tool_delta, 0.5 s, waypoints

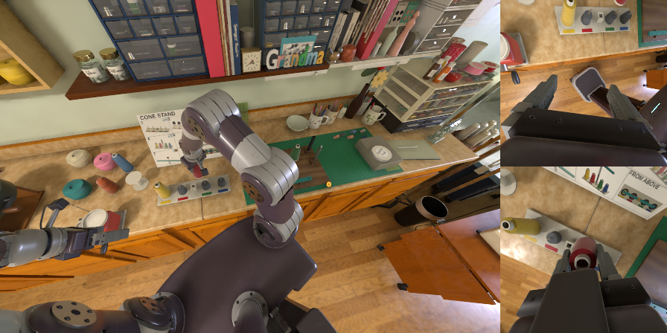R -257 647 440, -24 94 23, 67 -1 74, 47. L -433 547 119, 25 90 36, 97 -22 -12, 94. Base. Head -38 56. Camera 826, 0 83 56, 100 0 0

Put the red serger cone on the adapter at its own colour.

R538394512509501476490 L500500500500500500500 B500500500
